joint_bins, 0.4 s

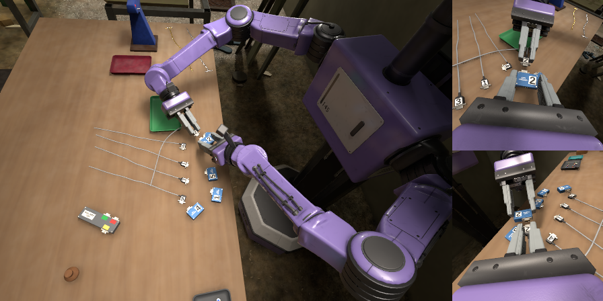R joints 84 46 74 68 130 101 -140, 517 -168 56, -37 84 -39, 92 40 0, 14. L joints 99 26 63 110 26 19 61, 482 -111 59, 35 -77 -53, -91 -41 -1, 44. Torso joints 663. Camera 625 302 705, -25 -48 -84, -95 30 11

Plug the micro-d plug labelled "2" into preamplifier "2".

125 136 133 145 139 105 142 0 128 128 128 128 128 128 128 92 128
